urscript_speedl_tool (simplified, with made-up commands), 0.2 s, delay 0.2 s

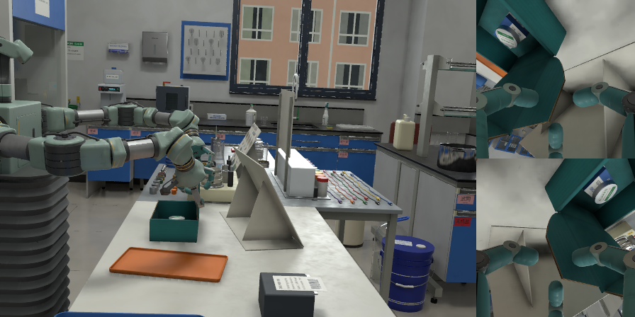R -98 369 1427, 25 74 63, -23 -58 78, 42, tips 0 -30 132, 25 15 132, -25 15 132. L -118 370 1746, 31 74 -59, 14 58 80, 44, tips 0 30 132, 26 -15 133, -26 -15 132. Base. Camera 1389, 1 17 98, 100 -5 0

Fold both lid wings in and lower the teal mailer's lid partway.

right: speedl(in_tool([0.004, 0.001, -0.004, 0.00, 0.00, 0.00]), a=5)
right: rq_move(201)
right: set_thumb([0.000, 0.023, -0.002])
right: set_index([-0.013, -0.005, -0.003])
right: set_middle([0.012, -0.005, -0.003])
left: speedl(in_tool([0.004, -0.001, 0.002, 0.00, 0.00, 0.00]), a=5)
left: rq_move(203)
left: set_thumb([0.000, -0.017, 0.000])
left: set_index([-0.010, 0.002, -0.001])
left: set_middle([0.009, 0.004, -0.001])
set_base([0.000, 0.000, 0.00])
